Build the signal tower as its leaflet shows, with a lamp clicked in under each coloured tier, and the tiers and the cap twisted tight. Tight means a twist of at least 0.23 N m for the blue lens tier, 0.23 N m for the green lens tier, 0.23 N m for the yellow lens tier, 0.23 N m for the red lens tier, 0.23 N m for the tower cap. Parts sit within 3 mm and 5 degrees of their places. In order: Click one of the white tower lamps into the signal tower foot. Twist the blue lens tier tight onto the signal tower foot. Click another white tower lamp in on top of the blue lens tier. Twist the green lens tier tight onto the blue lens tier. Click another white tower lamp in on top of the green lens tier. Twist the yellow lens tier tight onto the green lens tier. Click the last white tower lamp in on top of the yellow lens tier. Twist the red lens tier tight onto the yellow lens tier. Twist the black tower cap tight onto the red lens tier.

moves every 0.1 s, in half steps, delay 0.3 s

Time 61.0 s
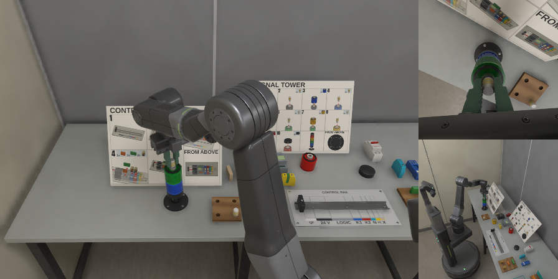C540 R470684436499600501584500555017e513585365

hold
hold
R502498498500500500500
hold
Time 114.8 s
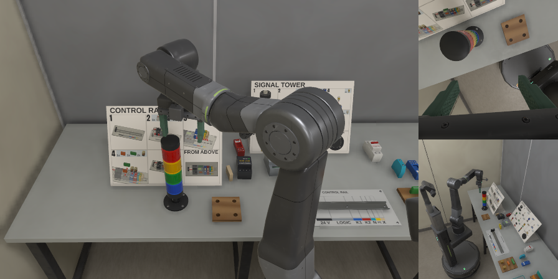C540 R482643420500600500596500473090e533576343

hold
hold
hold
hold
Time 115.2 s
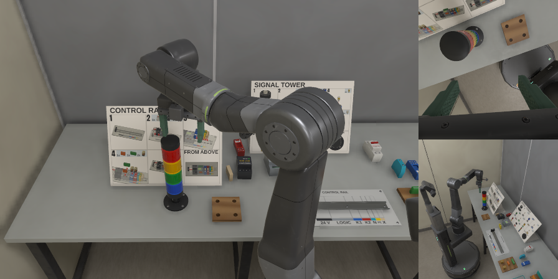C540 R482643420500600500596500473090e533576343

done
